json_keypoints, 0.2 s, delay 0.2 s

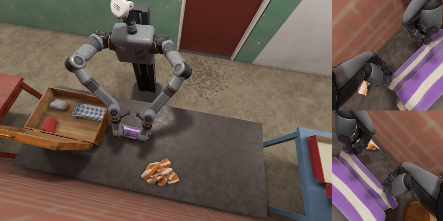R 671 -28 870, 4 0 -100, 99 14 4, 0, tips 17 39 124, 24 52 125, 6 52 125, -13 48 121. L 685 125 872, 4 0 -100, -96 29 -4, 0, tips 15 -39 124, 24 -54 126, 6 -52 126, -13 -48 121. Base. Camera 930 286 1999, -39 -1 -92, -9 100 3
{"right": {"points": [666.4, -28.2, 989.5, 661.5, -29.1, 869.2, 681.3, -26.3, 870.0], "thumb": [16.8, 38.7, 124.1], "index": [23.9, 51.8, 125.4], "middle": [5.6, 52.2, 125.2], "ring": [-12.6, 47.7, 120.9]}, "left": {"points": [679.8, 125.5, 991.8, 675.1, 128.1, 871.5, 694.2, 122.2, 872.3], "thumb": [14.7, -38.8, 123.9], "index": [24.1, -54.1, 125.5], "middle": [5.6, -51.5, 125.6], "ring": [-12.6, -47.7, 121.0]}, "base": [0.0, 0.0, 0.000]}

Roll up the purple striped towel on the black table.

{"right": {"points": [684.0, -26.6, 1046.8, 686.6, -28.3, 926.4, 706.2, -25.4, 928.5], "thumb": [23.7, 81.5, 99.4], "index": [22.0, 24.6, 111.1], "middle": [5.6, 38.8, 118.0], "ring": [-13.1, 48.4, 121.0]}, "left": {"points": [699.3, 128.4, 1049.1, 700.9, 131.1, 928.7, 720.0, 125.2, 930.5], "thumb": [23.0, -82.1, 98.7], "index": [21.9, -27.8, 111.2], "middle": [5.6, -36.9, 117.4], "ring": [-12.2, -48.0, 121.3]}}
